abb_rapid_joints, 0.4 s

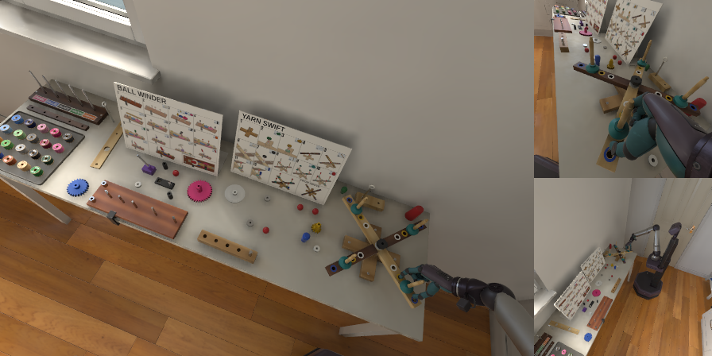R joints 45 30 39 104 31 51 -67, 480 45 103, -29 27 -92, 70 72 -1, 36, tips 15 12 124, 16 81 126, 6 43 74, -10 40 66, -22 39 59. Torso joints 515. Base. Camera 119 525 1058, 50 10 -86, 35 -93 10
MoveAbsJ [44.6,30.2,39.2,103.6,30.7,51.4,-67.5], vmax, fine, tool0;
g_MoveTo 35.7;
Set_thumb [15.4,11.8,124.4];
Set_index [15.6,81.4,125.8];
Set_middle [6.3,43.5,74.1];
Set_ring [-10.2,39.7,65.8];
Set_little [-21.7,39.4,59.2];
Set_torso [515.1];
Set_base [0.0,0.0,0.0];

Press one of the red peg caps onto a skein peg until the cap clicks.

MoveAbsJ [46.0,22.6,40.3,98.7,31.7,61.5,-61.5], vmax, fine, tool0;
Set_thumb [15.5,11.9,124.4];
Set_index [14.6,81.4,125.8];
Set_middle [6.3,43.5,74.2];
Set_ring [-10.2,39.7,65.9];
Set_little [-21.2,39.5,58.4];
